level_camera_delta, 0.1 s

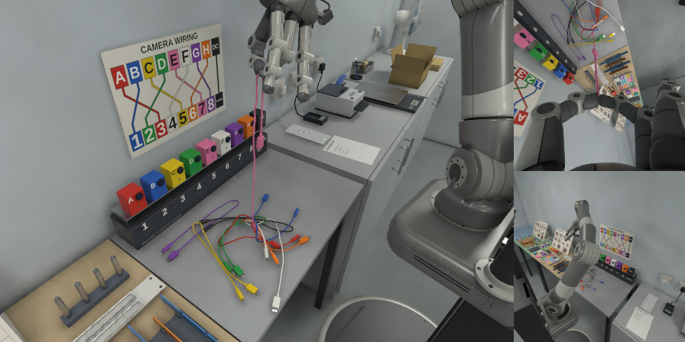R 10 196 567, -35 91 -25, 41 -9 -91, 0, tips 0 -12 159, 30 108 170, 0 8 161, -30 94 177. Base. Camera 1558, 0 60 80, 100 -1 0

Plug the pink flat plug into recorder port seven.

R471497479500500501500t500511493i500499501m500483489r500501499 B500500500
